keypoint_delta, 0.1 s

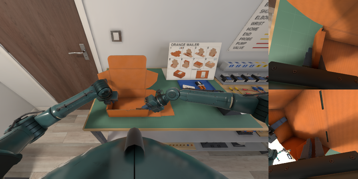R 46 477 297, -70 71 -2, 71 70 0, 11. L -152 483 371, -1 94 34, 100 1 1, 9. Base. Head 0 45. Camera 1355, 0 71 71, 100 0 0

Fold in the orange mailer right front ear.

R499501500497497500503503500 L500513501491500498509500498 B500500500
